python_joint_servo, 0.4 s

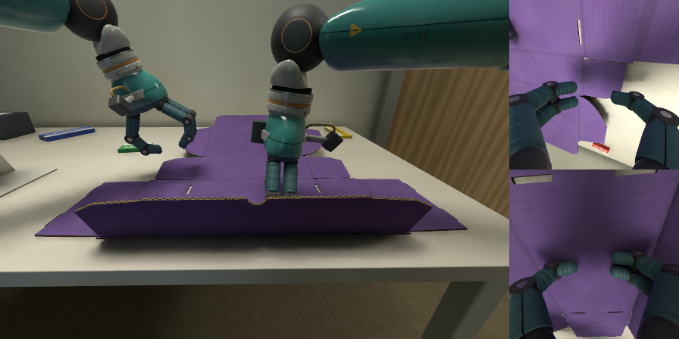R joints 90 40 -68 94 -103 82 71, 495 -28 2, 1 12 -99, -100 -1 -1, 43, tips 0 -31 129, 12 29 128, -12 29 131. L joints 91 61 -67 87 -89 65 134, 604 164 59, 19 -31 -93, 3 95 -30, 43, tips 0 30 129, 12 -30 131, -12 -29 131. Torso joints 413. Base. Head 0 24. Camera 191 0 198, 91 0 -41, 0 -100 0
right.servo_j([1.565, 0.696, -1.185, 1.633, -1.797, 1.429, 1.234])
right.gripper.move(0.043)
right.move_thumb(0.000, -0.031, 0.129)
right.move_index(0.012, 0.029, 0.128)
right.move_middle(-0.012, 0.029, 0.131)
left.servo_j([1.582, 1.071, -1.177, 1.523, -1.559, 1.129, 2.347])
left.gripper.move(0.043)
left.move_thumb(0.000, 0.030, 0.129)
left.move_index(0.012, -0.030, 0.131)
left.move_middle(-0.012, -0.029, 0.131)
torso.move(0.413)
base.move(0.000, 0.000, 0.000)
head.move(0.000, 0.420)

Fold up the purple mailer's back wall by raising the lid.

right.servo_j([1.555, 0.694, -1.192, 1.627, -1.806, 1.418, 1.229])
right.move_thumb(0.000, -0.031, 0.130)
right.move_index(0.012, 0.029, 0.132)
left.servo_j([1.415, 1.080, -1.019, 1.372, -1.339, 0.940, 2.008])
left.move_thumb(0.000, 0.031, 0.130)
